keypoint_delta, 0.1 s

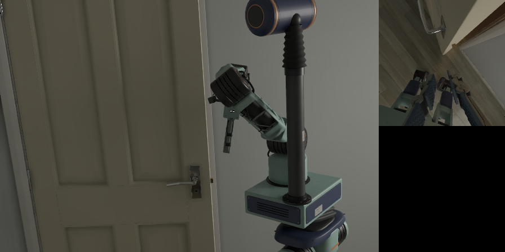R 103 553 1774, -17 98 9, 11 -7 99, 27. Camera 1656, -2 25 97, 100 7 0

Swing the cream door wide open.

R526485551501497513496503463
